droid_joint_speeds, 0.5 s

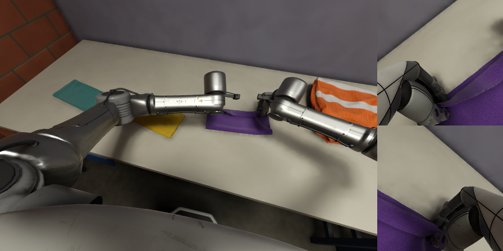R joints 49 52 -66 105 38 -68 69, 667 -224 848, -12 0 -99, 99 0 -12, 11, tips 16 36 134, 24 64 136, 6 64 136, -11 64 131. L joints 55 24 -68 96 30 -84 78, 650 -4 849, -12 0 -99, -99 1 12, 9, tips 16 -37 135, 25 -62 135, 6 -63 135, -11 -63 131. Torso joints 747. Base. Head 12 55. Camera 127 14 1435, 56 12 -82, 21 -98 0

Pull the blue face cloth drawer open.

[0.02, -0.02, 0.00, -0.06, 0.02, 0.02, -0.03, 0.80, -0.001, -0.002, -0.001, 0.002, 0.007, 0.000, 0.000, 0.006, 0.000, 0.000, 0.010, 0.000, 0.02, -0.01, 0.01, -0.05, 0.01, 0.02, -0.03, 0.83, -0.001, 0.005, -0.001, 0.000, -0.010, 0.000, 0.000, -0.008, 0.000, 0.000, -0.010, 0.000, 0.000, 0.000, 0.000, 0.000, 0.00, 0.00]
